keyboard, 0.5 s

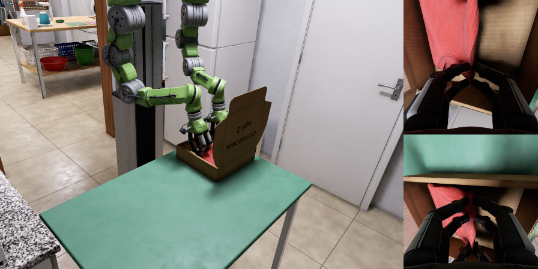R 52 685 1106, 25 95 -16, -70 30 65, 3, tips 19 -9 145, 18 10 145, -18 10 145, -18 -8 144. L 147 688 1208, 18 95 -24, -70 30 65, 1, tips 19 10 146, 18 -8 145, -18 -9 146, -18 9 145. Base. Camera 747, 4 48 88, 100 -7 0

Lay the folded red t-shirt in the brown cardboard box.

R> a4 f6 w5 i1 j1 x3 L> a4 f6 w4 i1 j1 x1
